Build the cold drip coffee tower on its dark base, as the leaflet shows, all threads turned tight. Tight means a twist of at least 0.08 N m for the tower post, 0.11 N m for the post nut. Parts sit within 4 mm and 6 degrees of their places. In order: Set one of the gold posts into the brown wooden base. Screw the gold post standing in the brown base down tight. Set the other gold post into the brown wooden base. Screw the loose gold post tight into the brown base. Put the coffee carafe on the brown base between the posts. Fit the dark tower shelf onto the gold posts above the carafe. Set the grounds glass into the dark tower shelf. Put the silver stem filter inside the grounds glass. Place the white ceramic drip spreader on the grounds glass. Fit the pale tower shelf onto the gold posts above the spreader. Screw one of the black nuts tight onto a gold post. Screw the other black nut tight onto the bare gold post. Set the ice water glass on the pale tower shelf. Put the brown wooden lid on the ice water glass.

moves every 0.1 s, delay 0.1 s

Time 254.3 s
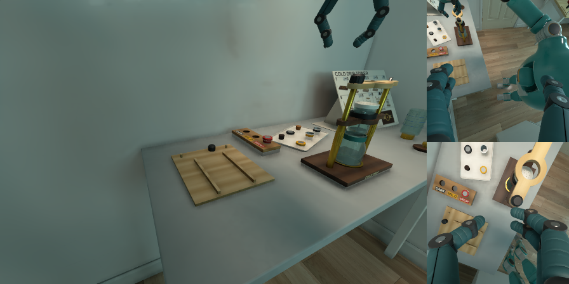C524 R568486358515597521580501440038t500472645i512527646m488527646e600456288 L468418289569572494509483402126t500575645i512426647m488426647e399437261 E491524

hold
hold
B500500501
B501499507
B502498519
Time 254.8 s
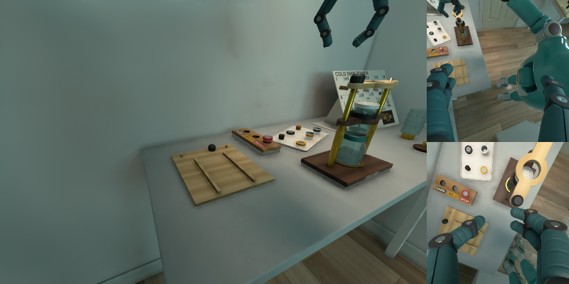C524 R567486358514597521580501440038t500472645i512527646m488527646e600456289 L468418289569572494509483402126t500575645i512426647m488426647e399437261 E491524

B503498532
B504497545
B505495556
B506495564
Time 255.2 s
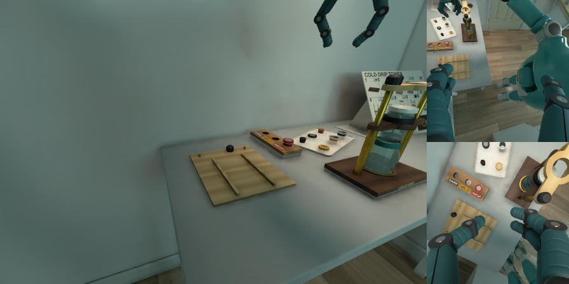C524 R567486358514597520580501440038t500472645i512527646m488527646e600456289 L468418289569572494509483402126t500575645i512426647m488426647e399437261 E491524

B507495569
B507494573
B507494574
B507494573
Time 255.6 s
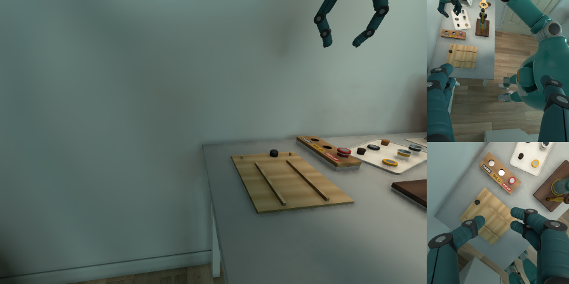C524 R567486358514597520580501440038t500472645i512527646m488527646e600456288 L468418289569572494509483402126t500575645i512426647m488426647e399437261 E491524

B507495569
B506495562
B505496553
B504497542
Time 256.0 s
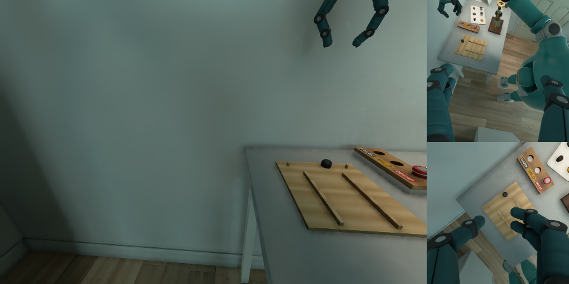C524 R567486358515597520580501440038t500472645i512527646m488527646e600456288 L468418289569572494509483402126t500575645i512426647m488426647e399437261 E491524

B503497529
B501498516
hold
hold
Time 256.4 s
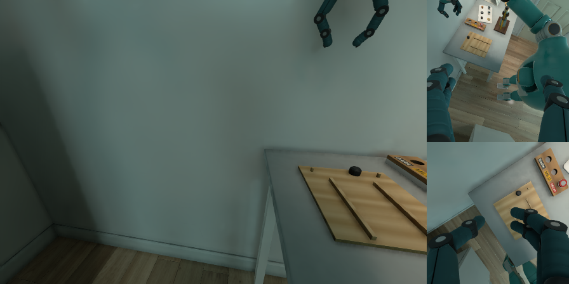C524 R568486358515597520580501440038t500472645i512527646m488527646e599456288 L468418289569572494509483402126t500575645i512426647m488426647e399437261 E491524

hold
hold
hold
hold
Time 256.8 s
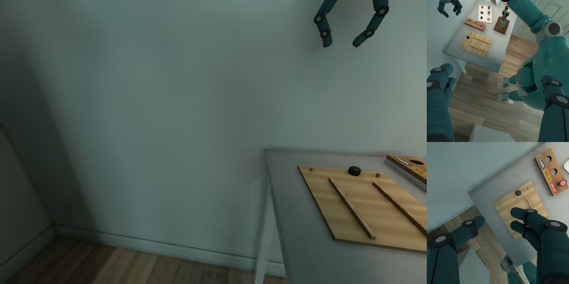C524 R567486358514597520580501440038t500472645i512527646m488527646e600456288 L468418289569572494509483402126t500575645i512426647m488426647e399437261 E491524

hold
R505509500499497500500
R510520501498493501500
R516531501497489502500
R519537501496487502500
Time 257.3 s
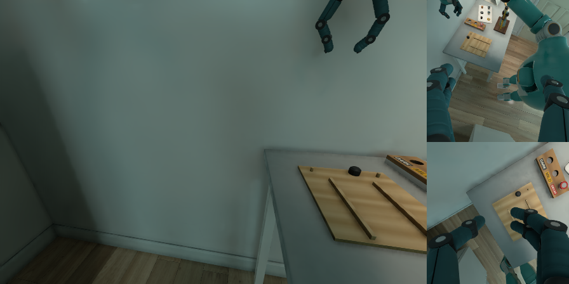C524 R570492359512597519584500446038t500472645i512527646m488527646e603460287 L468418289569572494509483402126t500575645i512426647m488426647e399437261 E491524

R521542501496486502500
R521543500496485502500
R521544499495485501500
R520544498495485501500
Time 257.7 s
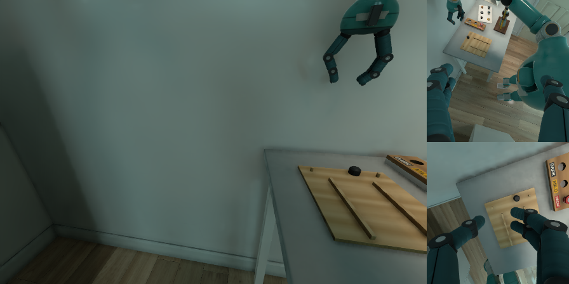C524 R579510359506599515594500465038t500472645i512527646m488527646e609468284 L468418289569572494509483402126t500575645i512426647m488426647e399437261 E491524

R519545496495485502500e508515493
R519545495495485501500e507514494
R519544495496485501500
R518545494495485501500
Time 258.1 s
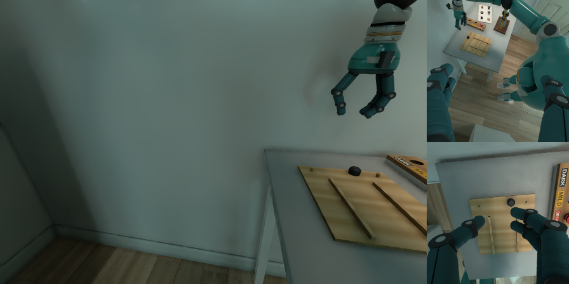C524 R587528358502600509599499485038t500472645i512527646m488527646e611473282 L468417289569572494509483402126t500575645i512426647m488426647e399436261 E491524

R516541493496486501500
R514540492496487500500
R512531494497490500500
R508521496498493500500
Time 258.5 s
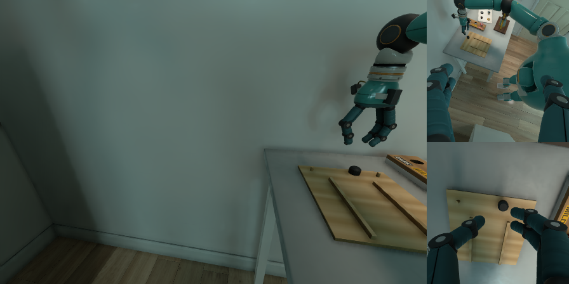C524 R594548354500600502600500508038t500472645i512527646m488527646e611482280 L468417289569572494509483402126t500575645i512426647m488426647e399436261 E491524

R504510498
hold
R500500500
hold
R500502500
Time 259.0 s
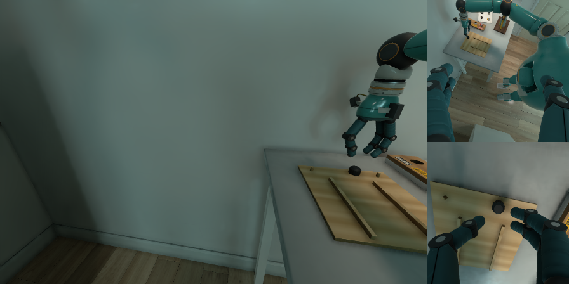C524 R596552353500600500599500512038t500472645i512527646m488527646e611483280 L468417289569572494509483402126t500575645i512426647m488426647e399436261 E491524

R499509501499500500500
R499517501
R499521501
R500521501
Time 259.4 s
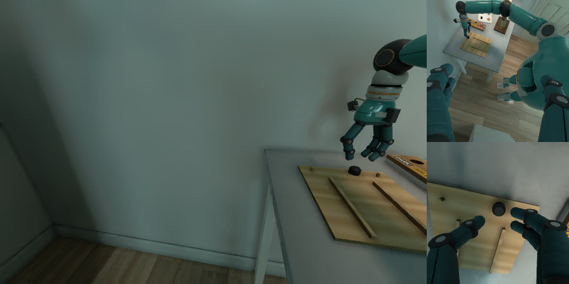C524 R596557354500600499599500512038t500472645i512527646m488527646e609487281 L468417289569572494509483402126t500575645i512426647m488426647e399436261 E491524

R499520501
R500517500
R500510499
hold
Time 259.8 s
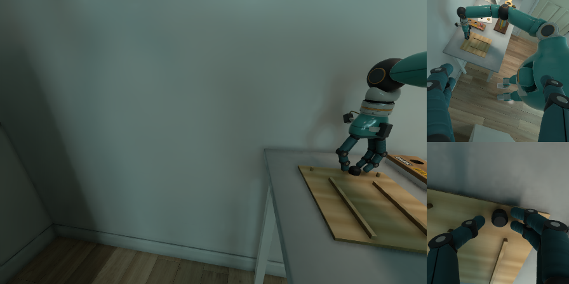C524 R595565354500600499599500512038t500472645i512527646m488527646e607490282 L468417289569572494509483402126t500575645i512426647m488426647e399436261 E491524

hold
hold
Rt500504500i500497500m500496500
Rt500512500i500489500m500489500
Rt500507498i500495499m500495499
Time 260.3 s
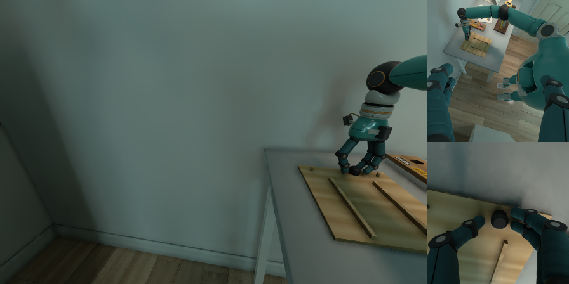C524 R595565354500600500599500512034t500474645i512525646m488525646e607490282 L468417289569572494509483402126t500575645i512426647m488426647e399436261 E491524

Rt500502500i500499500m500498500
Rt500503500i500496500m500496500
Rt500503501i500497501m500496501
Ri500496500m500496500
